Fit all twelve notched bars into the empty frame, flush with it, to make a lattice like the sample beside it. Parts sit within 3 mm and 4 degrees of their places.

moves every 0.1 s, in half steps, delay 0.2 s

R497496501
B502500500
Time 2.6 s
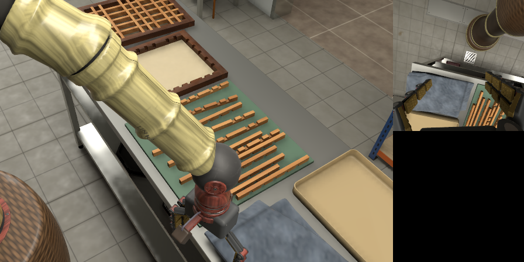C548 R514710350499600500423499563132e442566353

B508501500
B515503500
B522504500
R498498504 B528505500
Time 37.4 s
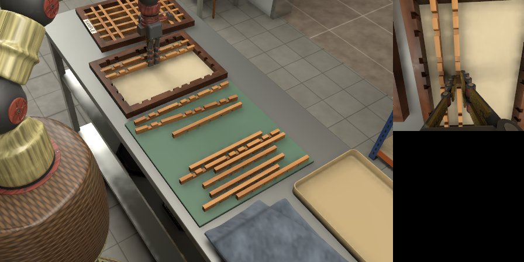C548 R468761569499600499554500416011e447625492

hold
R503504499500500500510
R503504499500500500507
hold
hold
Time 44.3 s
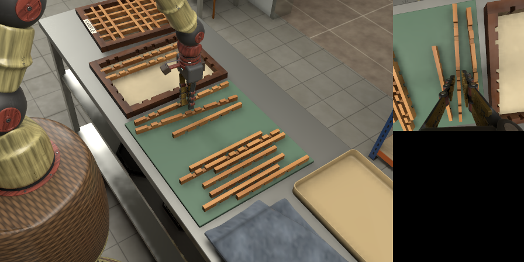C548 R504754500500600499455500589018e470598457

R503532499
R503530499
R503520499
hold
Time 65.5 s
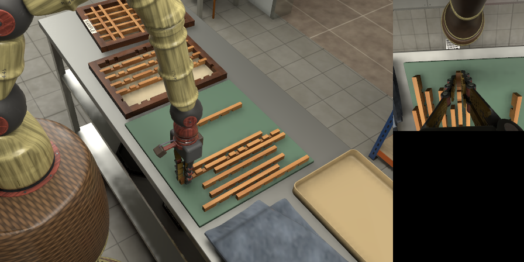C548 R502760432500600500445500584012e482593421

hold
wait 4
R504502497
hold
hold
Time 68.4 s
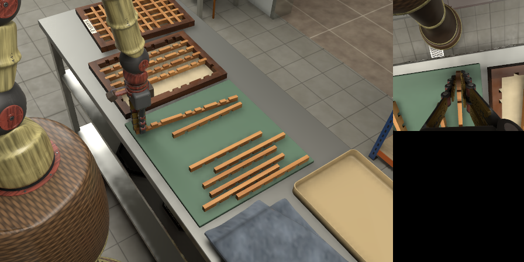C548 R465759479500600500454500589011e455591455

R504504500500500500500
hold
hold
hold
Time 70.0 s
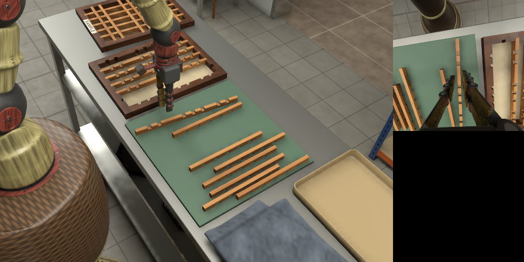C548 R491742493499600500454500589018e461585451

R562524528
R537530515
R519528508
R506518501
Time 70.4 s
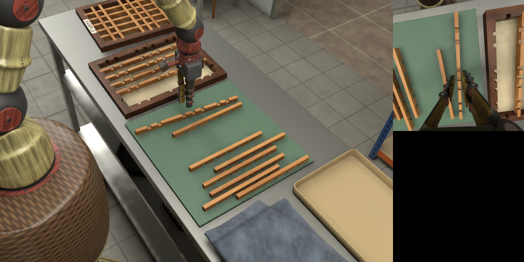C548 R504747499499600500454500589018e469593455

R503508499
hold
hold
hold
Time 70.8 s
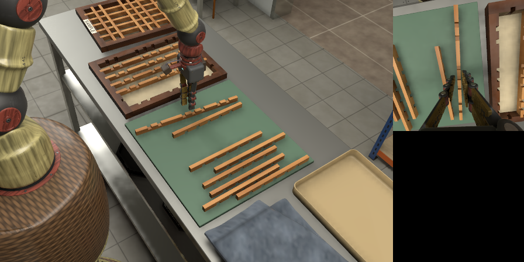C548 R504748499500600500454500589018e469594455

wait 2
R502526501
R501544503
R499548502
R504534502
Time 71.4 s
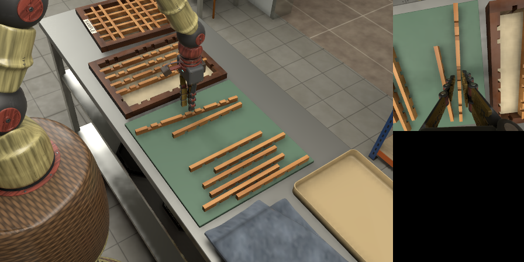C548 R504754499500600500454500589018e471598457

R503532499
R503530499
R503522499
hold
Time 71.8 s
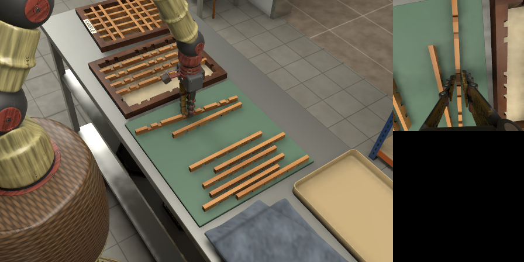C548 R504760499500600500454500589018e472602459

hold
R503502499500500500482
hold
hold
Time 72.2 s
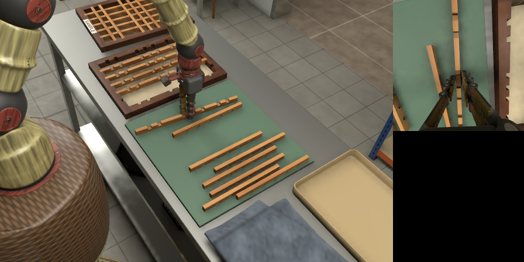C548 R504760499500600500454500589018e472603459

hold
hold
hold
hold
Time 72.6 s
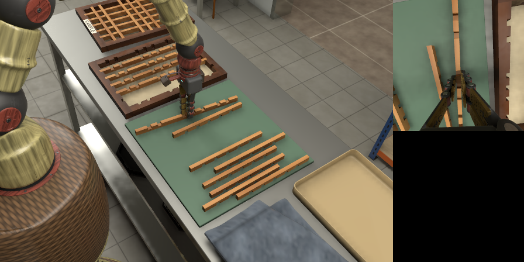C548 R504760499500600500454500589012e472603459

hold
hold
hold
R504482500
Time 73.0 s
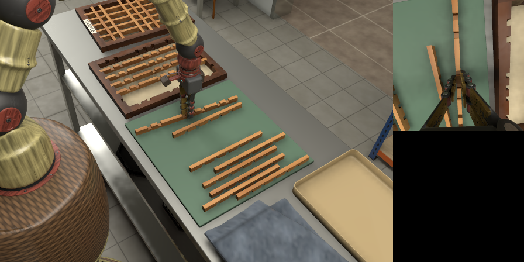C548 R504760499500600500454500589011e472603459

R503456504
R498426517502498501500
R489416530503498504500
R480428559506496506500
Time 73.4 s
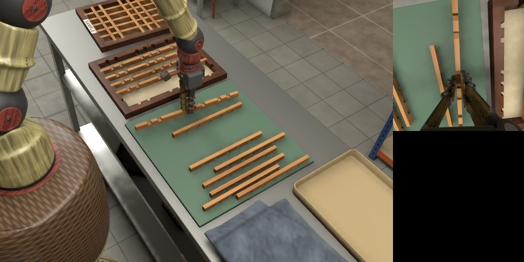C548 R503751501500600501454499589011e469596457

R469454583511494508500
R464480598513492509500
R464498603516492508500
R463514600516492508500
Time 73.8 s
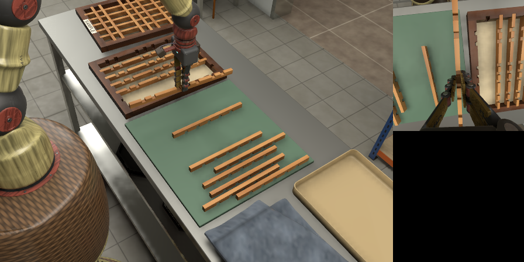C548 R497739517496600508451491586011e463591458

R466528595516494508500
R471548575511496506500
R481562553507498504500
R491558529
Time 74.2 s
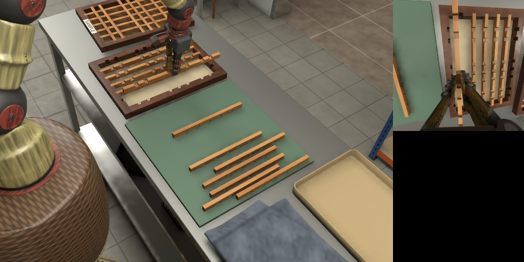C548 R489744536490598516447482583011e462598467

R500542509
R503524499
hold
hold
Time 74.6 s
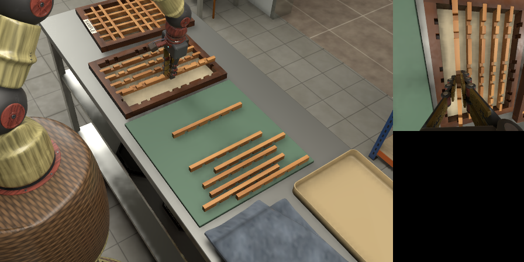C548 R487752540489598518447480582011e463605471

hold
hold
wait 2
R500514500
R496524498
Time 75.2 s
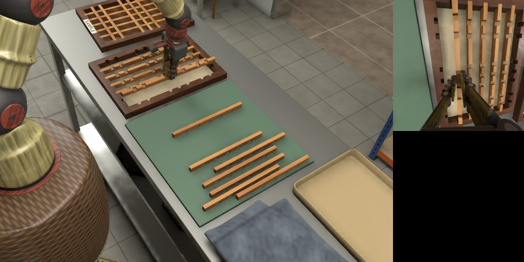C548 R487752540490598518447480582011e463605471

R498524499501498498500
R500516500
R499512497500500500500
R498510495
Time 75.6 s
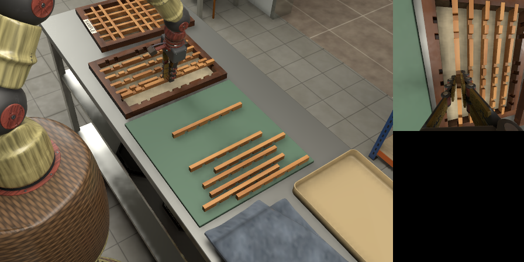C548 R487756540490598518446480582011e462607472

R500508496499500502500
R502508496499500502500
R503510495
R504508493497500501500
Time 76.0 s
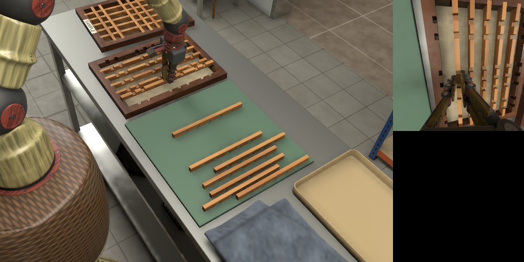C548 R486757539490598518447479582011e463608472

R503510495489500494500
R500512500481498490500
R497514505476498485500
R499514506478500486500
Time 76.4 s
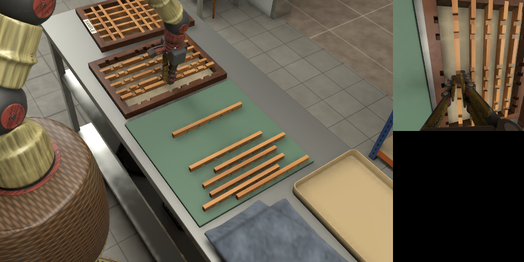C548 R486758539493599511446487583011e461609475

R501516503487500491500
R504518502
R504512500e482506525
Re483502523
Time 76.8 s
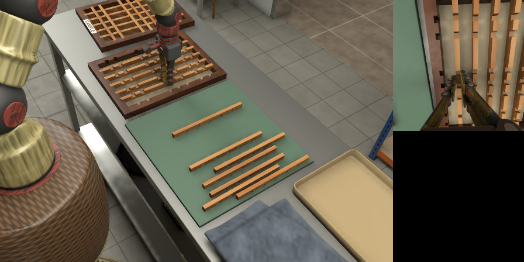C548 R485760539500600500446500584011e458612479

hold
hold
hold
R503504499
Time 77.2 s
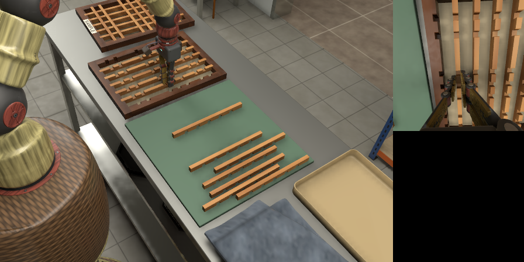C548 R486761539500600500446500584011e459612480

R503504499499500502510
R503504499499500502507
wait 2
R504504502500500500500
hold
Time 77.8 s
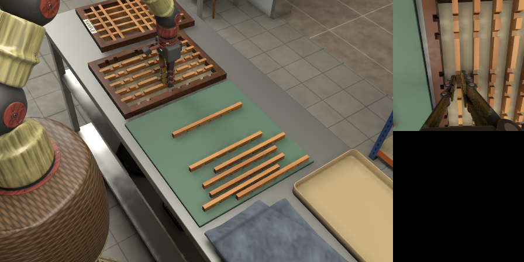C548 R485761539500600500446500584018e459612480

R503492499
R503470499
R507446490
R514426473
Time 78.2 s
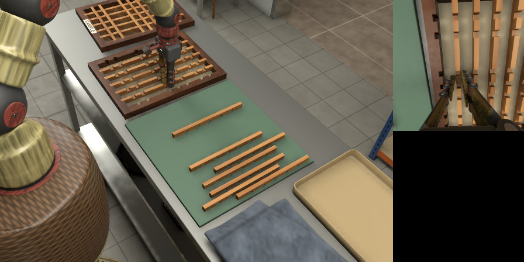C548 R485760539500600500446500584018e458609479

R524426451
R536442428
R541468411
R543484405497498501500
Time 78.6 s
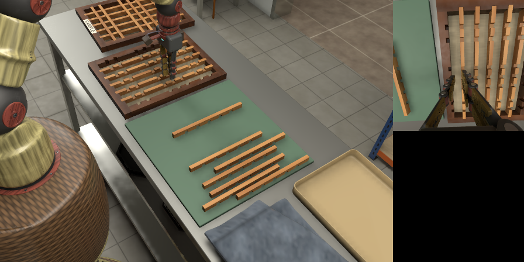C548 R489744532500600501446500584018e458596469

R544494404
R544502404
R544508404
R545514402
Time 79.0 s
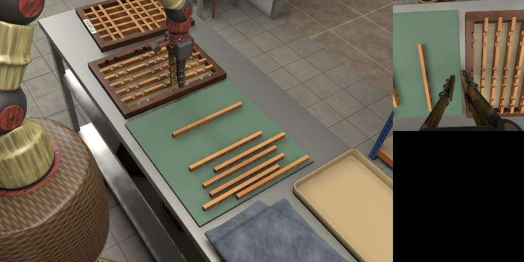C548 R499740509500600500445500584018e464589458

R542520409
R534530423
R524534450
R513536475
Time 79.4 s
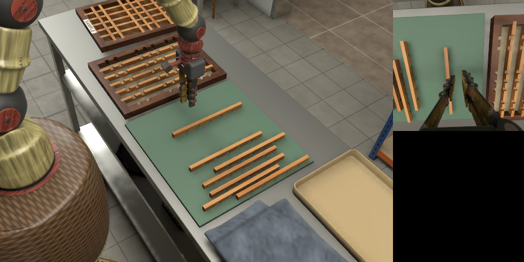C548 R506743491500600501445499584018e470589449

R508526493
R504514497
R504504500
hold
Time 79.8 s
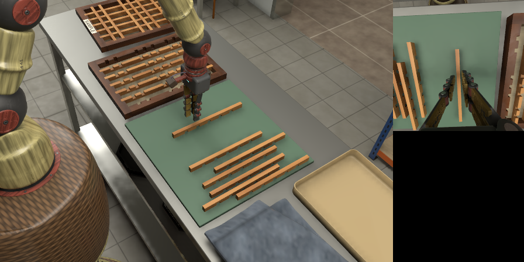C548 R508748486500600500445500584018e473592449

hold
hold
hold
hold
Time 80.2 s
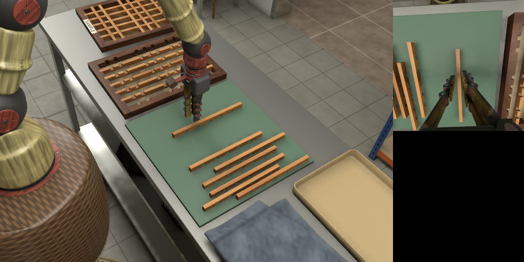C548 R508748486500600500445500584018e473592449

hold
R494526494
R487546491
R487548491
R496536495
R499526497
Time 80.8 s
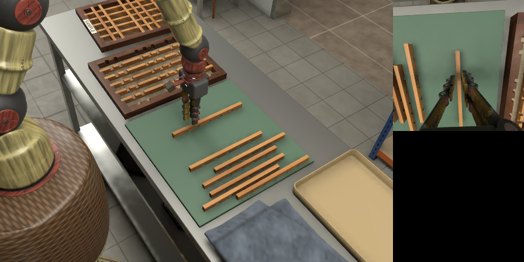C548 R506754484500600500445500584018e474596451

R503520499
hold
hold
R504504500500500500482
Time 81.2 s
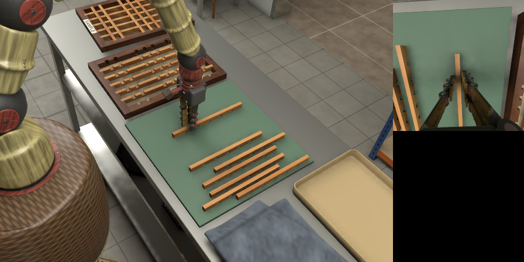C548 R505759484500600500445500584018e475598452

hold
hold
hold
hold
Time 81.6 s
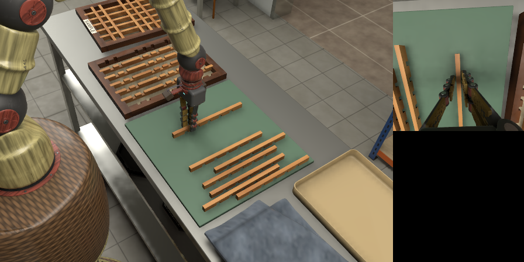C548 R505759484500600500445500584013e475598452

hold
hold
hold
hold
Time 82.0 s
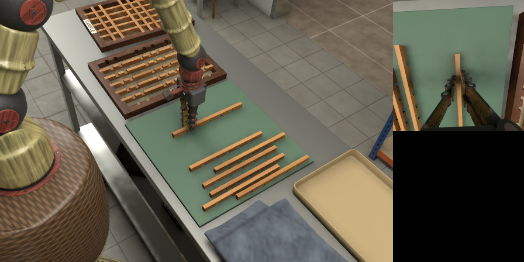C548 R505759484500600500445500584011e475598452

hold
R503480499
R503456504500498500500
R506434519500490500500
R508430536499482502500
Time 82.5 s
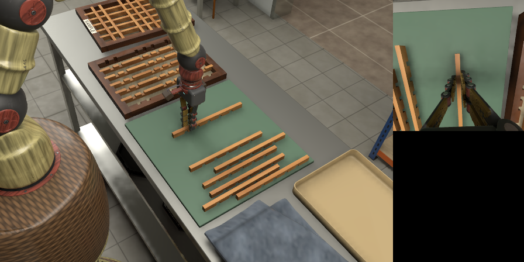C548 R505755484500600500445500583011e473594450

R512442554498472499500
R511466560496466498500
R511482565496462498500
R513488566499462497500
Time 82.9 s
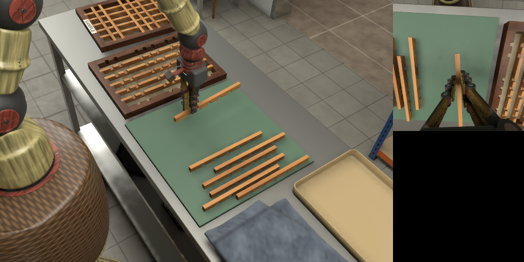C548 R506742492501600499432501573011e468588451

R511494565499462497500
R512496563498464495500
R511500565498464495500
R510500566499462493500
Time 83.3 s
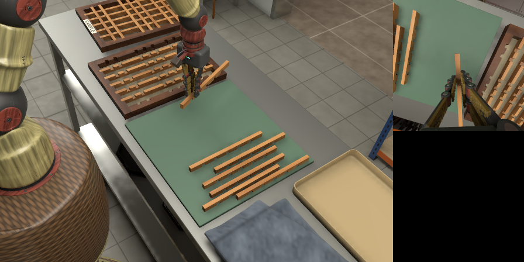C548 R508739506503600498414504551011e466591458

R509504564499462493500
R511502565501464494500
R511504565501464494500
R511504565501464494500
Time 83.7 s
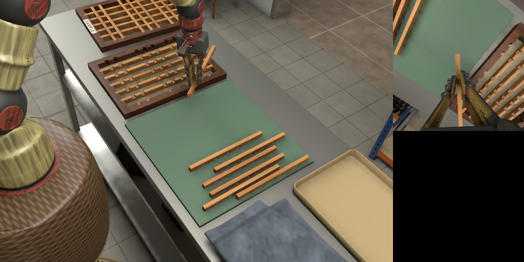C548 R509739522509600499403510522011e465595464

R512504563501464494500
R512504563501462494500
R512506563501462494500
R512508563503464495500
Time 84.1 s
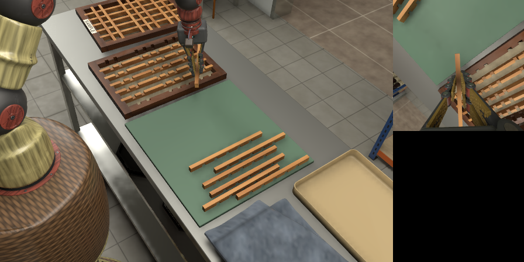C548 R511739534513599501401513498011e464600470

R511508565503464495500
R512512563503462495500
R512516563503462495500
R513522561504464497500
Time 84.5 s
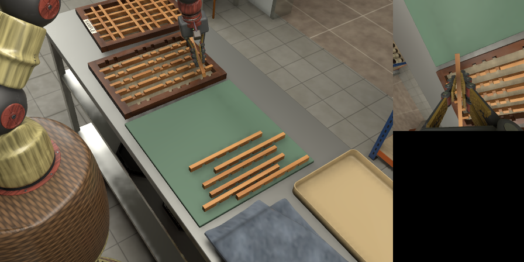C548 R513740548516598506406517471011e463606476

R512536558503472499500
R510548553503480499500
R506548535
R504538514
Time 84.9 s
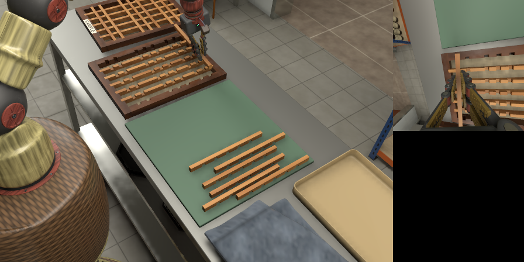C548 R515747563516598512417519448011e465617482

R504520500
R504508497500500500500
hold
hold
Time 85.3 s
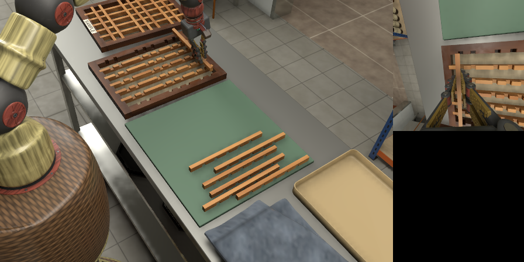C548 R515751564516598513417521448011e466620483

hold
hold
hold
hold
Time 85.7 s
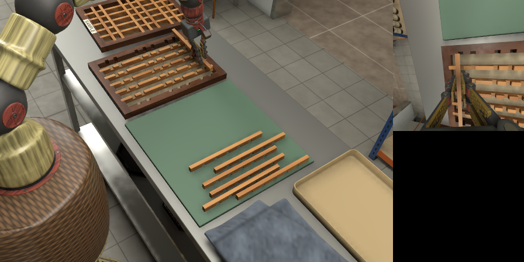C548 R515751565516598512417520447011e466621483

hold
hold
hold
R502504501
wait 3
R502514496
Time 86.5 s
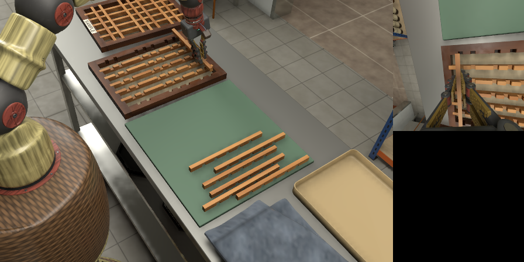C548 R515751565516598512417520448011e465621483

R500524496
R502526496
R504518500
R505510496
R506506494
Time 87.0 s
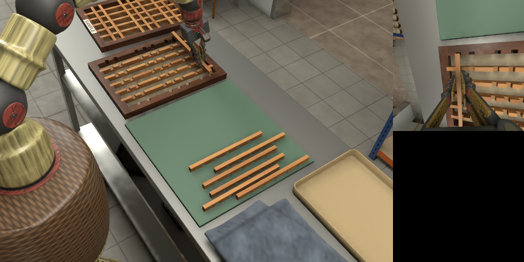C548 R515755564516598512417520448011e466623484

R505506496498500499500
R503506499496500500500
R499506497
R499506497
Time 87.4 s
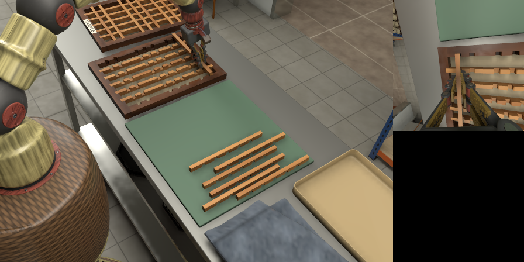C548 R515756563517598512417520447011e466623484

R503510499494500508500
R508510502488500519500
R510514503484500526500
R509514505483500523500
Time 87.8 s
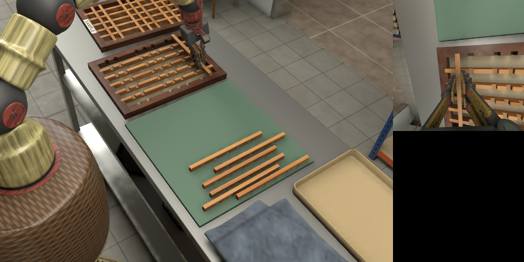C548 R514756563513599508417515447011e468627485

R505510503489500512500
R502506501495500502500
hold
hold
